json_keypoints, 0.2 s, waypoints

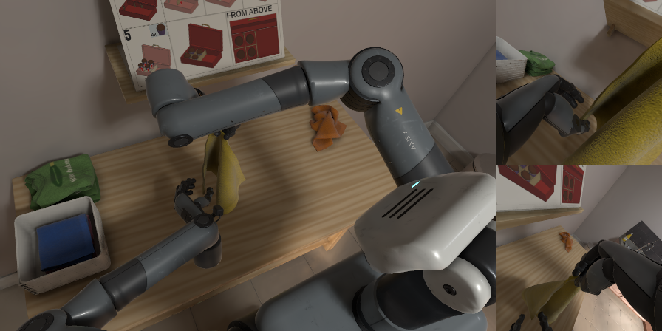R 545 -9 1156, 1 -10 -99, 16 -98 10, 0, tips 12 40 122, 24 54 124, 6 58 125, -13 50 121. L 537 47 933, 61 -67 -42, -74 -67 -1, 37, tips 17 -20 124, 26 -73 125, 6 -73 125, -15 -74 121. Base. Camera 66 227 1757, 48 -34 -81, -46 -88 10
{"right": {"points": [543.8, 3.2, 1275.4, 543.5, 0.8, 1155.0, 546.6, -18.8, 1157.0], "thumb": [11.7, 39.9, 122.2], "index": [24.1, 53.6, 124.3], "middle": [5.6, 58.3, 125.1], "ring": [-12.8, 49.8, 121.1]}, "left": {"points": [463.8, 127.9, 983.3, 515.7, 27.9, 933.0, 558.0, 65.9, 933.3], "thumb": [16.7, -20.0, 123.6], "index": [25.9, -73.3, 124.7], "middle": [5.6, -73.4, 124.6], "ring": [-15.0, -73.9, 121.1]}, "base": [0.0, 0.0, 0.000]}

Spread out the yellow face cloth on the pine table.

{"right": {"points": [542.7, 3.9, 1275.4, 542.5, 1.6, 1155.0, 545.9, -18.0, 1157.1], "thumb": [21.5, 73.9, 104.4], "index": [22.4, 34.7, 114.8], "middle": [5.6, 45.8, 119.2], "ring": [-12.9, 50.2, 121.2]}, "left": {"points": [475.4, 110.1, 981.2, 531.5, 12.5, 931.0, 572.1, 52.2, 931.3], "thumb": [16.6, -19.8, 123.6], "index": [26.1, -73.7, 124.7], "middle": [5.6, -74.2, 124.7], "ring": [-15.2, -74.7, 121.1]}, "base": [0.0, 0.0, 0.001]}
